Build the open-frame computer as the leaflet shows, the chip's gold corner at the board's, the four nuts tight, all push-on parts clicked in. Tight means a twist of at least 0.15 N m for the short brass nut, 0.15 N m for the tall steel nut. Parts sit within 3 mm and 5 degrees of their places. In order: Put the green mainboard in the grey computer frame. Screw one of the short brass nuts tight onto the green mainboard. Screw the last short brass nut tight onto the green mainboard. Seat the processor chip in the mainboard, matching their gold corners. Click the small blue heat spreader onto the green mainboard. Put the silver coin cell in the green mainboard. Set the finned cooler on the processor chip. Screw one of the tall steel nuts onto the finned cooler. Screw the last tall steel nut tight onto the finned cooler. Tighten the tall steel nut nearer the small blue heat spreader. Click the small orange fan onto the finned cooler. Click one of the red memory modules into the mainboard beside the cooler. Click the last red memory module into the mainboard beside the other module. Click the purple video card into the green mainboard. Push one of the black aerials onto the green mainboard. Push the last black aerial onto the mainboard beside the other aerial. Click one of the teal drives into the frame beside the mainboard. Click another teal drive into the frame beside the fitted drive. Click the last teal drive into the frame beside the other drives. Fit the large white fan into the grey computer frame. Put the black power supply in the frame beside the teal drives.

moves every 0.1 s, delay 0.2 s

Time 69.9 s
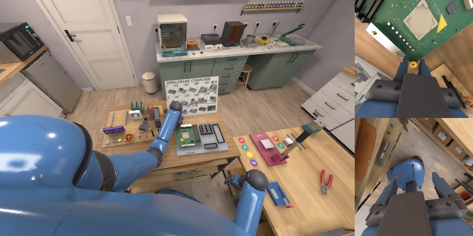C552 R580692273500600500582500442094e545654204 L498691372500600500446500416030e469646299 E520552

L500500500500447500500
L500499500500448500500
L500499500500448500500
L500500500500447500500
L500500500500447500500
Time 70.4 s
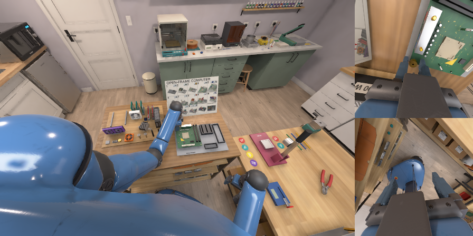C552 R580692273500600500582500442094e545654204 L498691372500600500552500415030e469646299 E520552

L500500500500447500500
L500500499500447500500
L500500499500447500500
L500499500500447500500
L500499500500447500500
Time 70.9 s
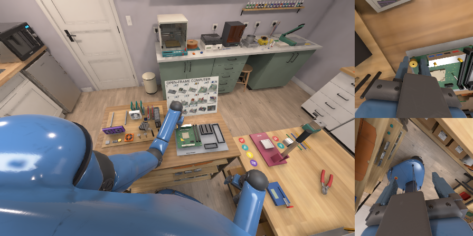C552 R580692273500600500582500442094e545654204 L498691372500600500600500491030e469646299 E520552

L499500500500447500500
L499500500500447500500
L500500500500447500500
L500500500501448500500
L500500500501448500500
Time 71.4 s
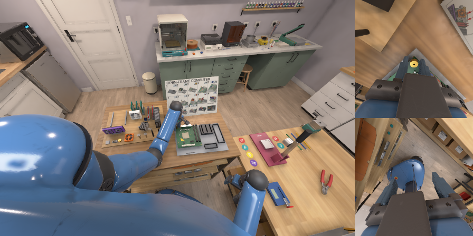C552 R580692273500600500582500442094e545654204 L498691372500600499551501586030e469646299 E520552

L500499499500447500500
L500499500500447500500
L500500500500459500500
L500500500500481500500
hold
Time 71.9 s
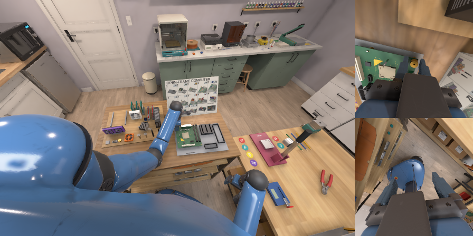C552 R580692273500600500582500442094e545654204 L498691372500600500465500594030e469646299 E520552

hold
L500500500500500500470
hold
hold
hold
hold
